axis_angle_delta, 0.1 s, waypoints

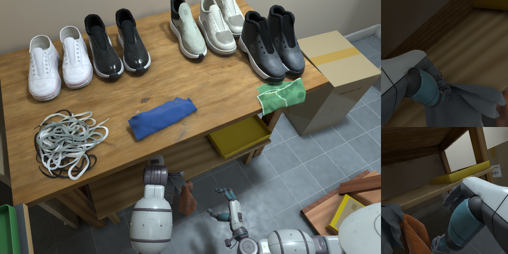R 633 60 311, 78 37 -50, 58 -73 36, 79, tips 21 8 153, 30 108 155, 6 107 154. L 833 245 381, -6 1 -100, -98 18 6, 0, tips 19 -52 153, 31 -60 154, 6 -61 154. Base. Camera 342 345 1495, 50 -25 -83, -43 -90 1

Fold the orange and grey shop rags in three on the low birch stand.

right position: 1.1 1.0 -0.1; rotation: -0.35 0.45 -0.82 0.3; gripper: 6.1; thumb: 0.0 1.1 0.0; index: 0.0 -0.9 0.0; middle: 0.0 -1.0 0.0
left position: 0.0 -0.1 -0.2; rotation: 0.59 0.79 -0.15 0.1; thumb: 0.4 -1.7 -0.6; index: -0.2 1.2 -0.5; middle: 0.0 0.3 -0.2
base: 0.1 0.1 0.0
